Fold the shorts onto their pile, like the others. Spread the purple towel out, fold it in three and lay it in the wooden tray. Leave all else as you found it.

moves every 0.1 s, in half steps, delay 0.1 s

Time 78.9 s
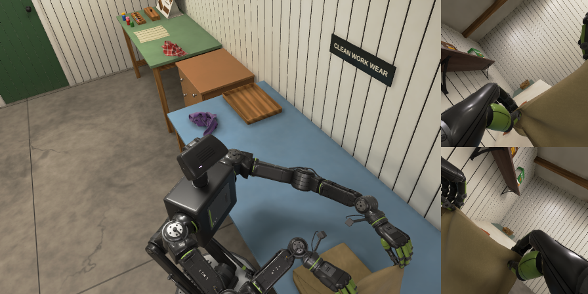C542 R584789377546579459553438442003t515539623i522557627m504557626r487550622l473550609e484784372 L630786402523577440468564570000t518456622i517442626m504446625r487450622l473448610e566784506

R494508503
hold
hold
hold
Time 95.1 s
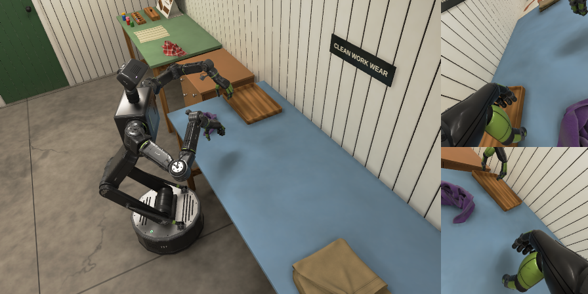C542 R461807624500600500574500567057t515510624i521583625m504583625r487584622l472585609e425787538 L473807720500600500412501547057t515489624i521417625m504417625r487417622l472415609e390783768

B466530519
B469527517
B473523515
B477520514
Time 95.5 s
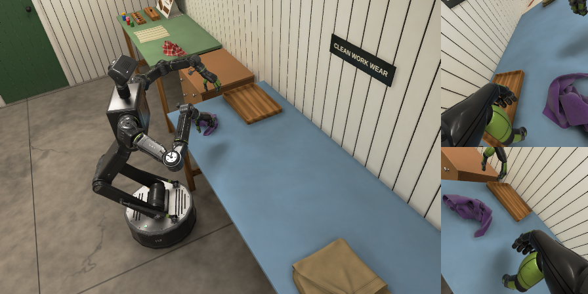C542 R447807641500600500570500571057t515510624i521583625m504583625r487584622l472585609e416787553 L454807737500600500409501542057t515489624i521417625m504417625r487417622l472415609e369784781

B482517511
B485514509
B489510506
B493506504
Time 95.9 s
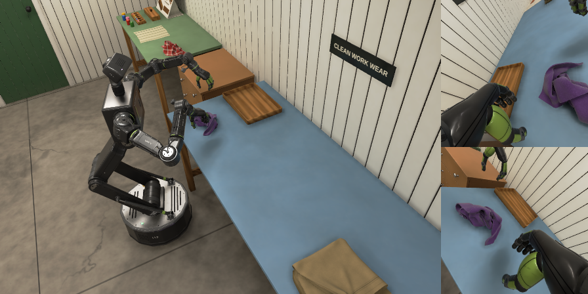C542 R440807649500600500568500573057t515510624i521583625m504583625r487584622l472585609e411787561 L444807746501600500408501540057t515489624i521417625m504417625r487417622l472415609e358784787

hold
hold
hold
hold
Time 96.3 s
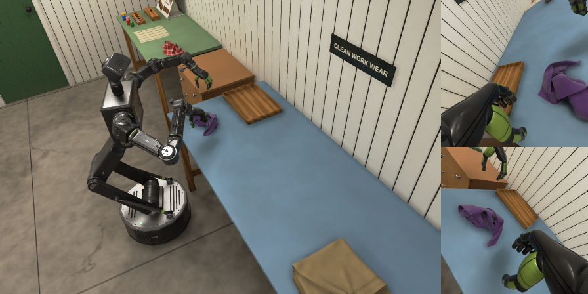C542 R440808649500600500568500573057t515510624i521583625m504583625r487584622l472585609e411787562 L444807746500600500408500539057t515489624i521417625m504417625r487417622l472415609e357784788

hold
hold
hold
hold
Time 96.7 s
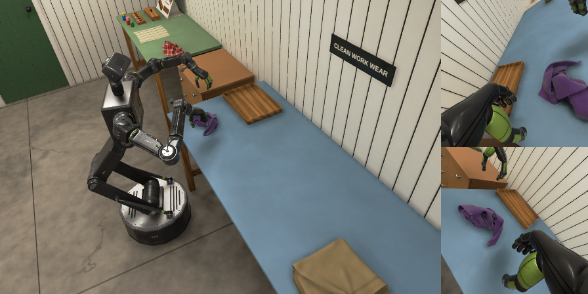C542 R440807650500600500568500573057t515510624i521583625m504583625r487584622l472585609e411787562 L443807747500600500408500539057t515489624i521417625m504417625r487417622l472415609e356783788

hold
E508499
E531496
E559492
E579489
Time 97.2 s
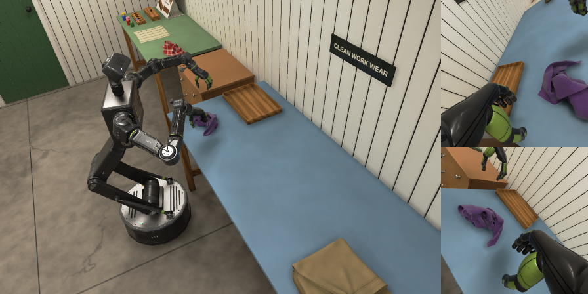C542 R440807650500600500568500573057t515510624i521583625m504583625r487584622l472585609e411787562 L443807747500600500408500539057t515489624i521417625m504417625r487417622l472415609e357783788

E577489
E554492
hold
hold
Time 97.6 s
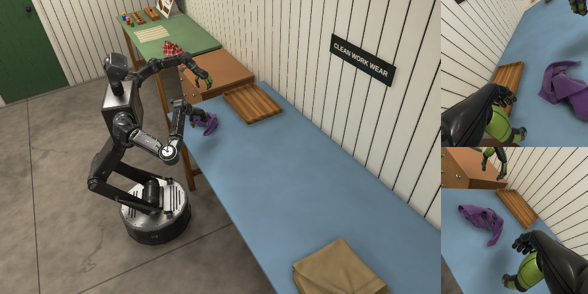C542 R440808650500600500568500573057t515510624i521583625m504583625r487584622l472585609e411787562 L443807747500600500408500539057t515489624i521417625m504417625r487417622l472415609e357783788

hold
hold
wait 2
R499502504500508500500
R499504510500516500500
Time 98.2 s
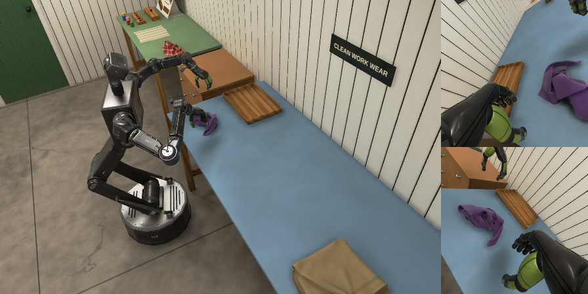C542 R440808650500600500569500573057t515510624i521583625m504583625r487584622l472585609e411787562 L443807747500600500408500539057t515489624i521417625m504417625r487417622l472415609e357783788

R500506515500522500500
R499508516500524500500
R499512516500526500500
R501514517500528500500
